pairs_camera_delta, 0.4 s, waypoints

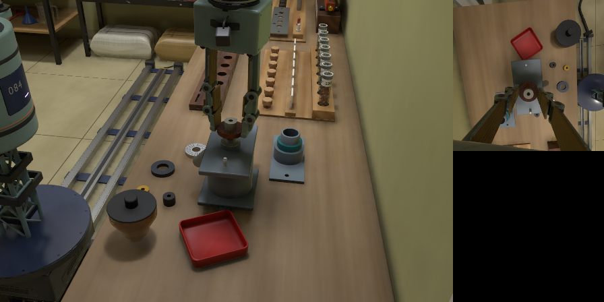R 9 -62 893, -2 82 58, -93 -22 29, 53. Camera 637, 1 -82 -57

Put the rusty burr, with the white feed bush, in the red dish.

position x=-2 y=-15 z=-26 grip=-10
